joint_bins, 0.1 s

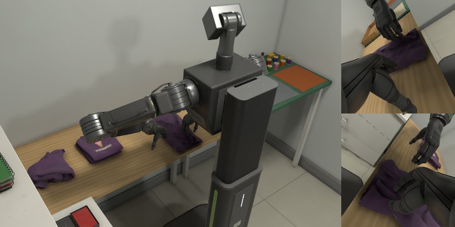R joints 55 46 -106 135 32 -49 20, 248 -42 51, -1 -7 -100, 15 99 -7, 21, tips 12 23 105, 18 56 105, 4 56 105, -11 57 102, -23 59 92. L joints 54 72 -107 139 33 -32 14, 260 146 59, 0 0 -100, -35 94 0, 81, tips 13 11 103, 18 -89 104, 4 -90 105, -10 -90 102, -24 -88 86. Torso joints 761. Base. Camera -800 892 1181, 64 -49 -59, -59 -81 3

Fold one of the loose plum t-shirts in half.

125 137 129 130 123 133 130 83 128 127 128 128 129 128 128 128 128 128 129 128 128 129 128 128 128 128 128 128 128 128 255 128 128 128 128 128 128 128 128 128 128 128 128 128 128 128 128 128 128 128
